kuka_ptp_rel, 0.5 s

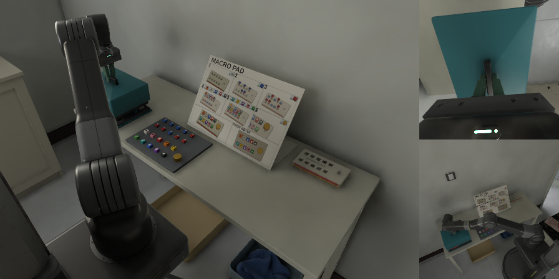R joints -63 70 24 0 86 152, 451 640 160, 0 0 -100, -100 -2 0, 14. Torso joints 450. Base. Camera -124 -475 759, 57 54 -62, 68 -73 -1

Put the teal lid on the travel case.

PTP_REL {A1 -0.02, A2 2.06, A3 2.11, A4 0.00, A5 -4.18, A6 0.01}
GRIP(0.0)
